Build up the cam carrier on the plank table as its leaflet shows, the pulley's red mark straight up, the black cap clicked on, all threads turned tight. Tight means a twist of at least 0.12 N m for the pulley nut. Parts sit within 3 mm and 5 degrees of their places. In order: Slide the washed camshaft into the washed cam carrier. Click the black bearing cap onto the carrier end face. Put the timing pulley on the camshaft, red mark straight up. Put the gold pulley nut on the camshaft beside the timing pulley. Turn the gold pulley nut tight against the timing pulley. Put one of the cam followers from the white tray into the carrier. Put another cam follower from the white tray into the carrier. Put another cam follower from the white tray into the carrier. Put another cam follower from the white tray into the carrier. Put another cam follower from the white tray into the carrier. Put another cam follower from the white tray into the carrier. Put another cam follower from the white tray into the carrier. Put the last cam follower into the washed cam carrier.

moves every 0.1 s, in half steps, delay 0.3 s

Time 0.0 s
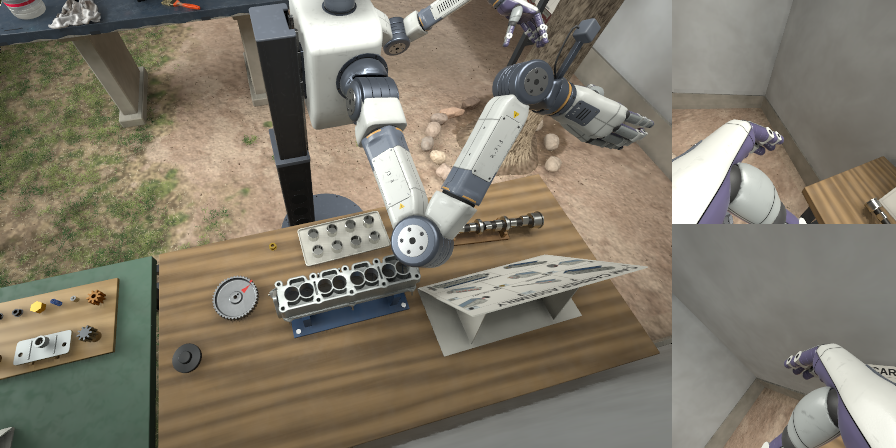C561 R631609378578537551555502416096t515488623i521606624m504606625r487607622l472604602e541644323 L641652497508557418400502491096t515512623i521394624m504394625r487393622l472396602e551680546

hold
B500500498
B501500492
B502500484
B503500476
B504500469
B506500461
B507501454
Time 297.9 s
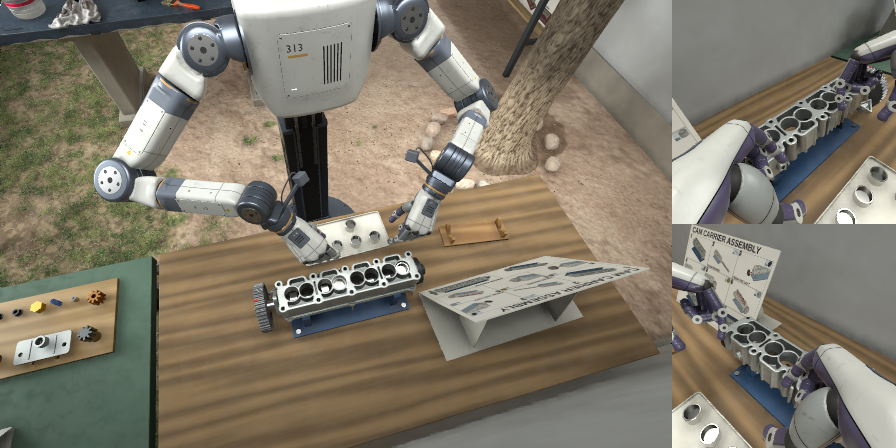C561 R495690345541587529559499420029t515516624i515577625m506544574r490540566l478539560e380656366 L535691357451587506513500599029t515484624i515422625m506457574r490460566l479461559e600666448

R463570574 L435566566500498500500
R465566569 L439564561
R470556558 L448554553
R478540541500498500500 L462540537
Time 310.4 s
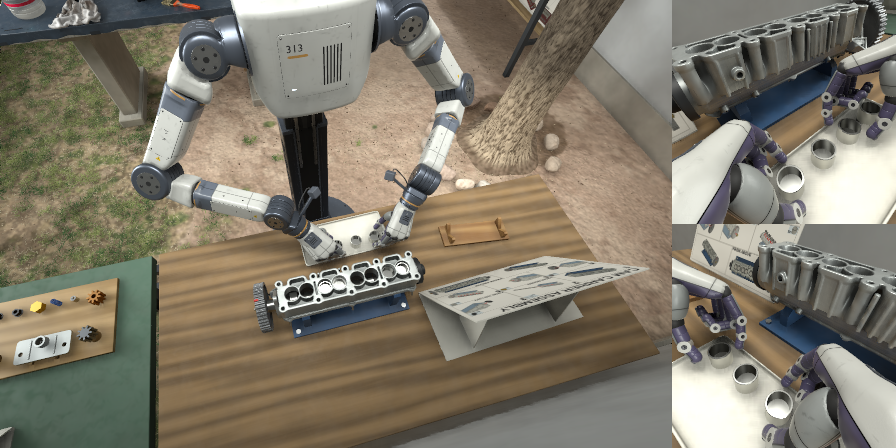C561 R501728362539587531562500421030t515516624i515578625m507544574r490541566l479539559e386674383 L531728371450586505510500600030t515484624i515423625m506456574r490460566l479461559e590674467

hold
Rt500505500i500495500 Lt500495500i500504500
hold
Ri500495500 Lt500495500i500504500
Rt500503500i500495500 Lt500496500i500504500
Rt500503500i500495500 Lt500496500i500504500
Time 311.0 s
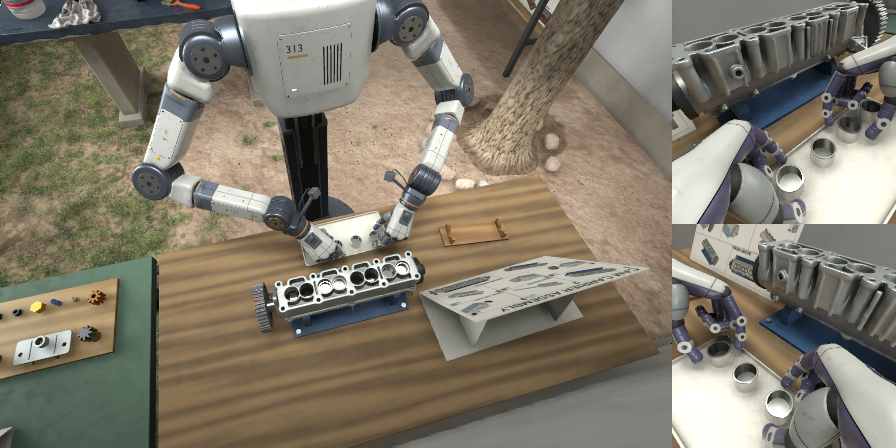C561 R501729362539587531562500421026t515518624i515575625m507544574r490541566l479539559e386674383 L531729371450587505510500600027t515482624i515425625m506456574r490460566l479461559e590674467

Rt500503500i500495500 Lt500496500i500504500
Rt500503500i500495500 Lt500496500i500504500
Rt500499500i500499500 Lt499500500i499500500
Rt500505499i500495498r500500499 Lt500495499i500505499r500500499
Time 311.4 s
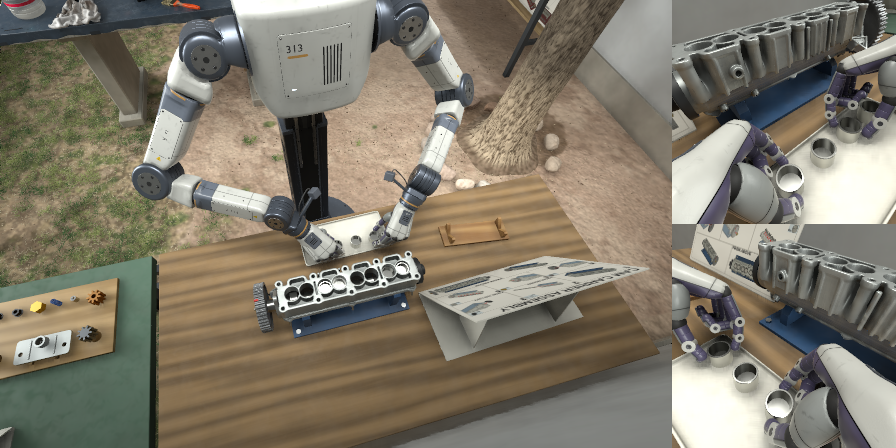C561 R501729362539587531562500421020t515522624i515570625m507544574r490541566l479539559e386674383 L531729371450587505510500600019t515477624i515429625m507456574r490460566l479461559e590674467

Rt500510498i501490497m500500497r500500497l500500498 Lt500491498i501509498m500500497r500500497l500500498
Rt501515497i502486496 Lt501488497i502512497l501500497
Ri502488497m500500497r500500497l501500497 Lt501488497m500500497r500500497
Ri501487497m500500497r500500497 Lt501487497i501513497m500500497r500500497l501499497
Ri501487497m500500497l501501497 Li501513497m500500497
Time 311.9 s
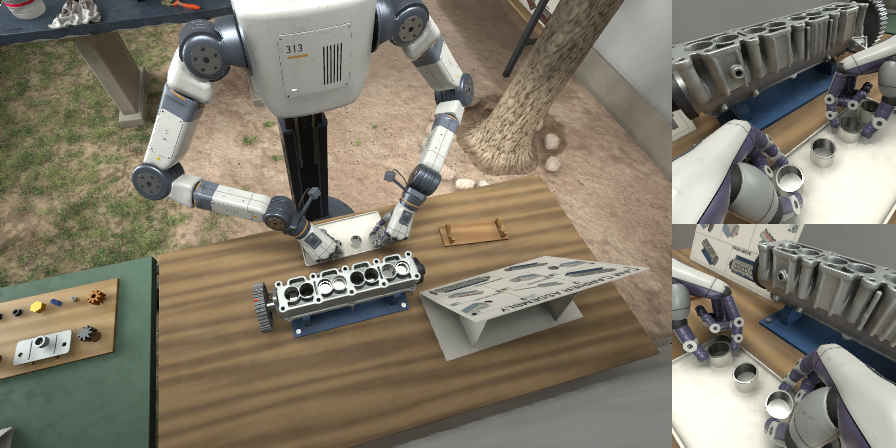C561 R501729362539587531562500421018t515522624i515567625m507544573r490541565l479539559e386674383 L531729371450587505510500600017t515476624i515431625m507456573r490460565l479461559e590674467

Rm500500497r500500497 Lt501487497m500500497r500500497l500500498
Rm500500497l500500498 Li502513497m500500497r500499497l500500498
Rm500500497r499500497l500500498 Lt501486497m500500497l500500498
R500498500 L500498500m500500497r500499498l500499498
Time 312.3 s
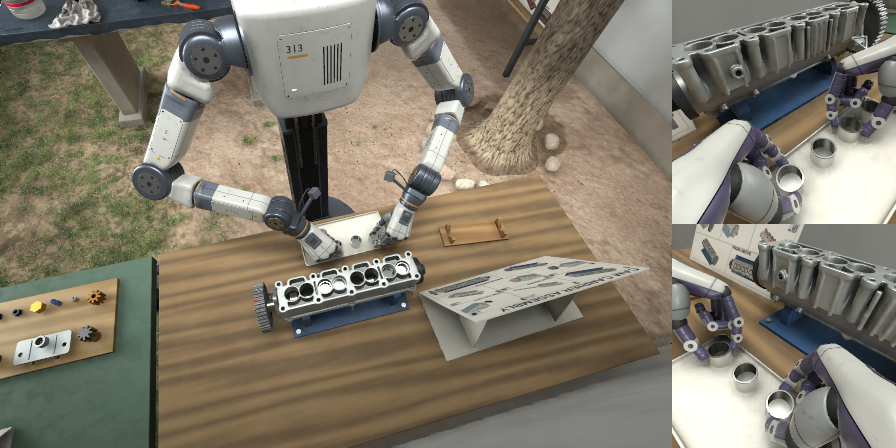C561 R501729362539587531562500421017t515523624i515567625m507544569r490541561l479539555e386674383 L531729371450587505510500600016t515475624i515431625m507456569r490460561l479460555e590674467

R500482500m500500497r500501498l500501498e495490489 L500480500
R500462500 L500458500m500499498r500499498l500499499e505494504
R500436500 L500430500e511490503
R500420500m500501499r499501499l500501499 L498414501
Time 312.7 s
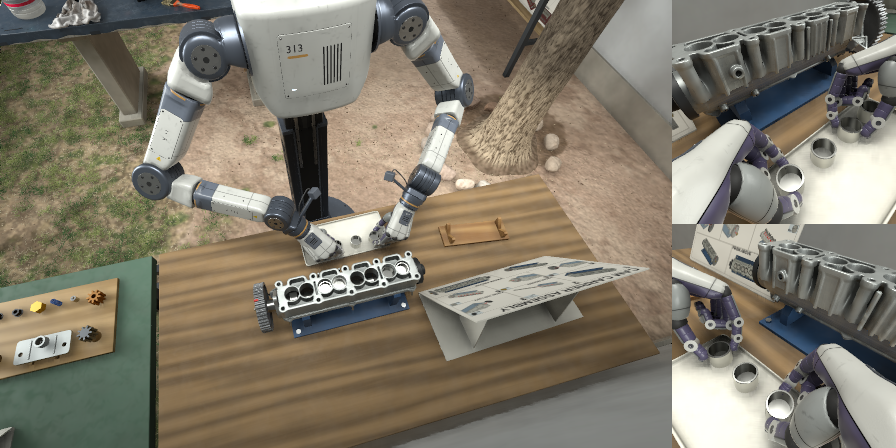C561 R501729362539587531562500421017t515523624i515567625m507544565r490540558l479540553e386674383 L531729371450587505510500600016t515475624i515431625m507456565r490459558l479460553e590674467

R500404500 L500396500i502514497r499498499l500499499
R500396500 L501388497
R499388494r500501499l500501500 L498382489
R494392487 L497388476
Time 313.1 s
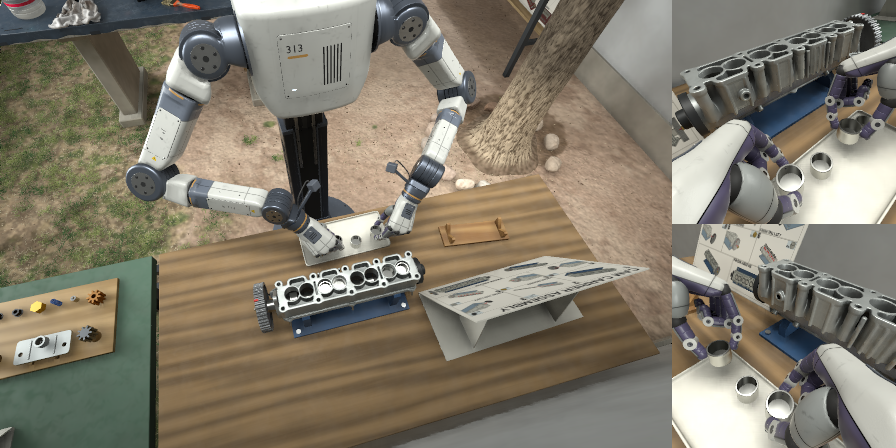C561 R501718362539587530562500421017t515523624i515567625m507544563r490541557l479541551e384671380 L531717371450587505510500600016t515474624i515431625m507455563r490459556l478459552e592673468

R485402464 L491404447500502500500
R476418442 L488428418
R468446417 L483460396501504502500
R461470402502502499500 L483480384
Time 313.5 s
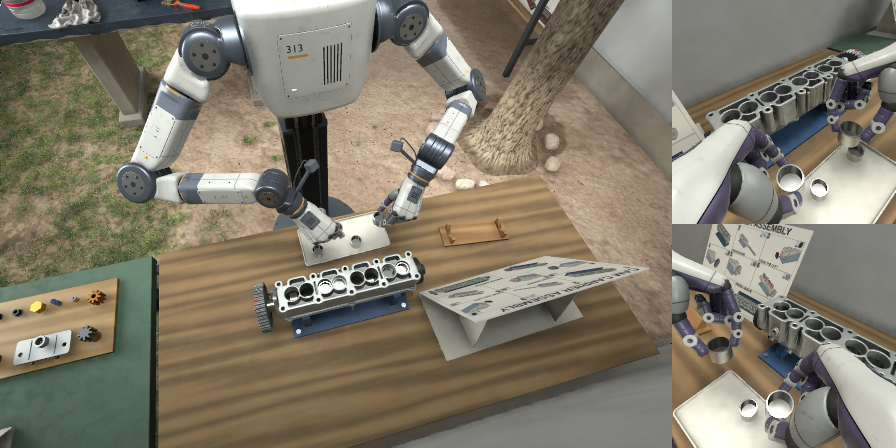C561 R500698361539587530561500421017t515523624i515567625m507545563r490543556l478542551e384666374 L531695369450587505509500600016t515475624i515431625m507455563r489457556l478458551e597669463

R457488395e470446481 L479494382
R456496398e474452485 L481498385500502500500
R458498397500502500500 L483504396499502498500
R459500399500504500500 L486510408
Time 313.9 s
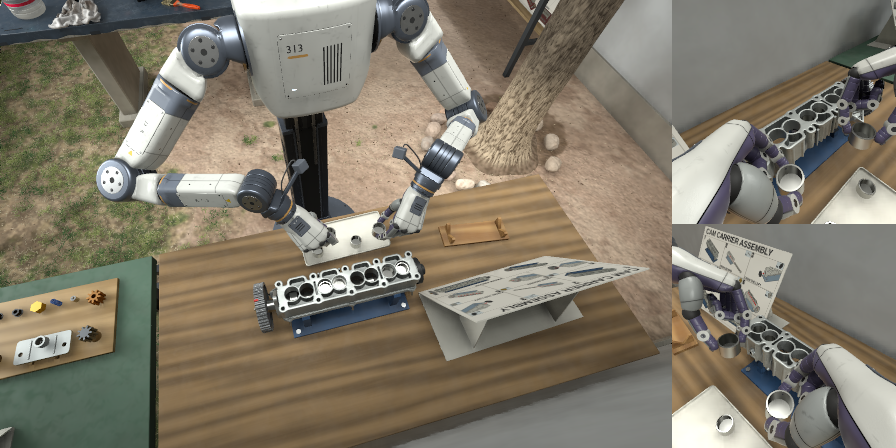C561 R495686347539587531561500421017t515523624i515567625m507545563r490543556l478542551e379656367 L528686351450586506511500599016t515475624i515431625m507455563r489457556l478458551e593673441

R461504406 L491524442
R467512424 L496530474
R480522456 L502524499
R493526485 L502510503498500501500
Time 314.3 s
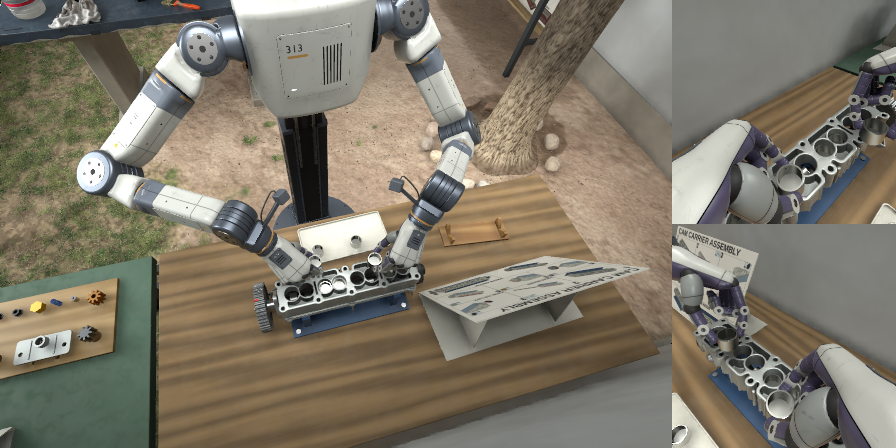C561 R487686327540587531560501420017t515523624i515567625m507545563r490543556l478542551e376649364 L525686330450586507513499599016t515475624i515431625m507455563r489457556l478458551e585673422

R500520500
hold
hold
R500500500
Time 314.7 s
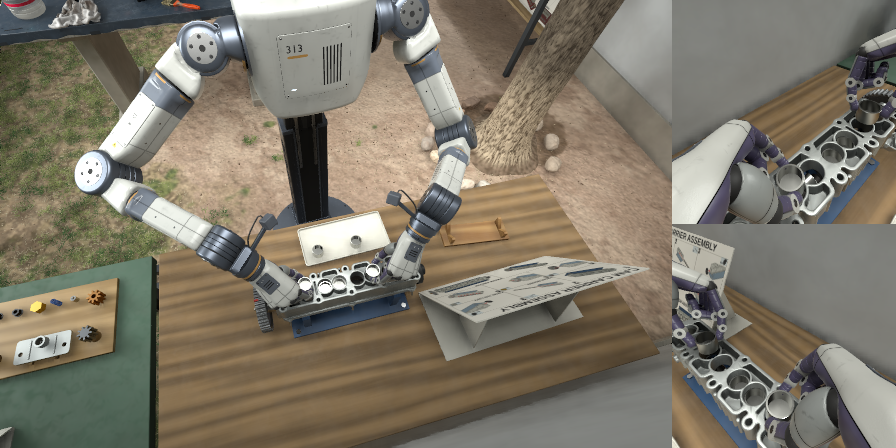C561 R482689317540586530560500420017t515523624i515567625m507545563r490543556l478542551e376648363 L524690327450587507513500599016t515475624i515431625m507455563r489457556l478458551e583674421

hold
L498500501
R502504499 L499504503
R503506498 L499506503
R502508499t500514497 L499508503
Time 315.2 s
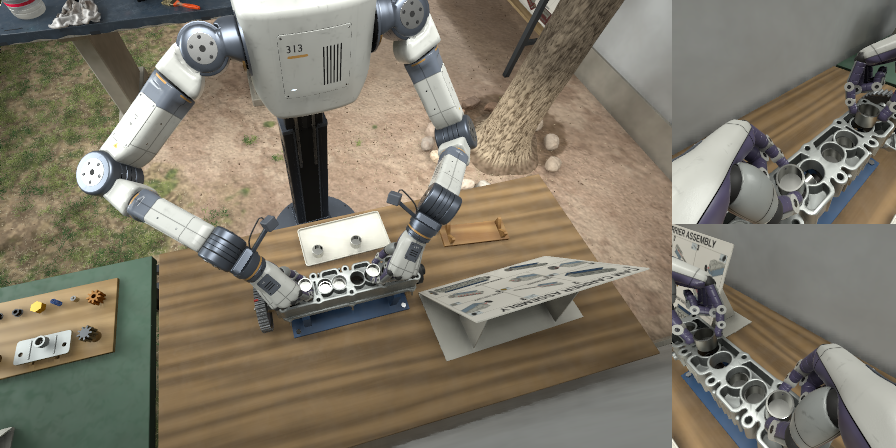C561 R482690317540587530560500420017t515523624i515567625m507545563r490543556l478542551e376649364 L524690327450586506513500599016t515475624i515431625m507455563r489457556l478458551e583674421

R500508500 L500508500
R500508500 L500508500
R500508500 L500508500
R500508500 L498508501
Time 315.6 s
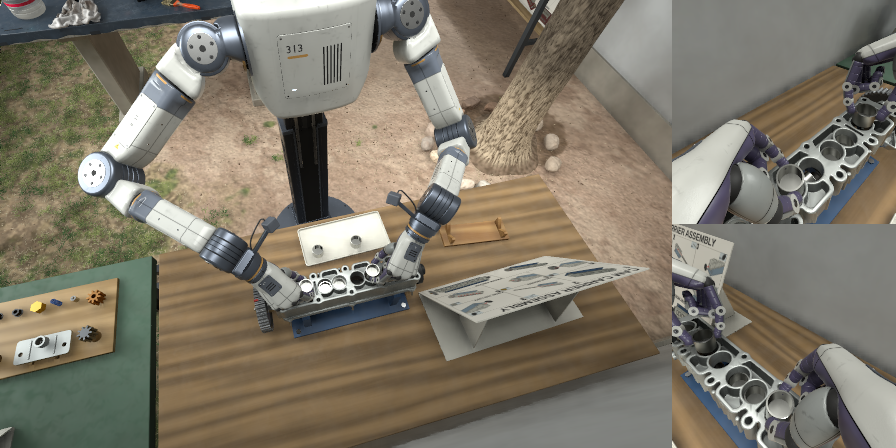C561 R483691317540587530560500420017t515523624i515567625m507545563r490543556l478542551e377649364 L524692328450586506513500599016t515475624i515431625m507455563r489457556l478458551e583674421

R500510500 L500510500
R500510500 L500510500
R500510500 L500510500
R501510502 L500510500
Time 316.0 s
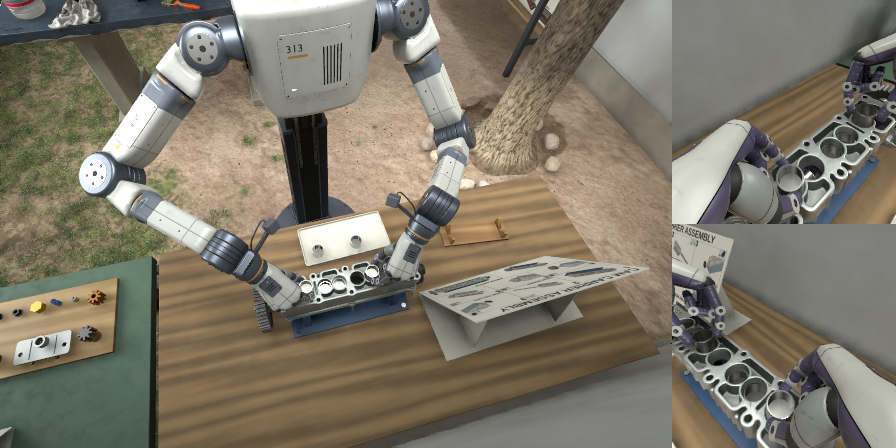C561 R483693317540587530560500420017t514524624i515567625m507545563r490543556l478542551e377650364 L524693328450586506513500599016t515475624i515431625m507455563r489457556l478458551e583674422

R501508502
L500504500
hold
hold
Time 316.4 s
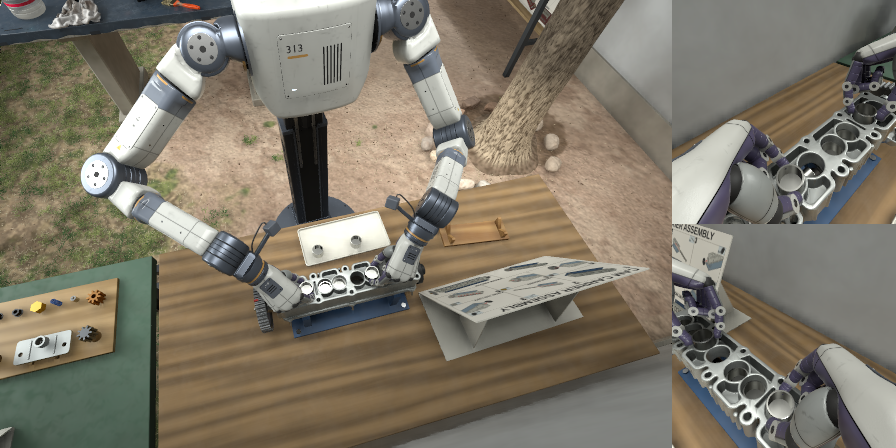C561 R483695317540587530560500420017t514524624i515567625m507545563r490543556l478542551e377651364 L524695328450586506513500599016t515475624i515431625m507455563r489457556l478458551e583675422

Rt501510498i502490498 Lt500490498i502511498
Rt500503499i500497499 Lt500497499i501504499
Rt500499500i500501500 Lt500501500i500499500
Rt500497500i500503500 Lt500503500i500497500
Rt500495500i500505500 Lt500506500i500496500
